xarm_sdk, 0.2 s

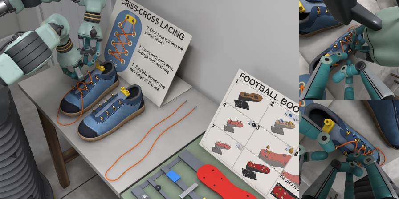R 495 48 106, 22 4 -98, -72 -67 -19, 7, tips 0 24 111, 6 3 144, -4 3 144. L 530 77 148, -32 -43 -84, -83 -31 47, 21, tips 0 -28 101, 12 -7 147, -11 -7 146. Base. Camera 423 -1027 1000, 22 68 -70, 95 -31 0
right.set_servo_cartesian([494.7, 48.0, 105.6, -169.2, -6.7, -48.4])
right.set_gripper_position(44)
right.move_thumb(0.0, 23.8, 110.7)
right.move_index(5.9, 2.9, 144.5)
right.move_middle(-3.8, 2.9, 144.4)
left.set_servo_cartesian([530.3, 77.1, 147.8, 150.8, -14.8, -61.5])
left.set_gripper_position(123)
left.move_thumb(0.0, -27.9, 100.9)
left.move_index(12.1, -6.7, 146.6)
left.move_middle(-11.5, -6.6, 146.4)
base.move(0.0, 0.0, 0.0)

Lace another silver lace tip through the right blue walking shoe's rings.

right.set_servo_cartesian([491.2, 44.5, 108.2, -170.5, -1.6, -46.8])
right.set_gripper_position(58)
right.move_thumb(0.0, 23.7, 111.5)
right.move_index(-1.5, 0.2, 140.7)
right.move_middle(12.2, 3.8, 135.2)
left.set_servo_cartesian([530.1, 77.2, 147.9, 150.8, -14.8, -61.4])
left.move_thumb(0.0, -27.5, 100.6)
left.move_index(11.9, -7.3, 146.7)
left.move_middle(-11.7, -6.9, 146.5)
base.move(0.0, 0.2, 0.0)
